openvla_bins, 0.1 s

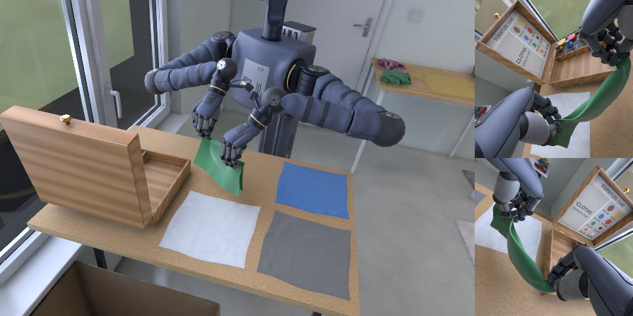R -96 -82 1089, -9 81 58, -54 45 -71, 0, tips 14 50 120, 19 56 126, 3 57 125, -13 50 122, -28 52 109. L -13 8 978, -8 84 54, 94 -13 33, 0, tips 16 -41 123, 22 -57 125, 4 -56 125, -13 -51 122, -27 -54 110. Base. Camera 1569, 9 -81 -58

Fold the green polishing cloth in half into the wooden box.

128 128 127 128 128 128 0 128 128 128 128 128 128 128 128 128 128 128 128 128 128 128 129 128 128 128 128 128 0 128 128 128 128 128 128 128 128 128 128 128 128 128 128 128 128 128 128
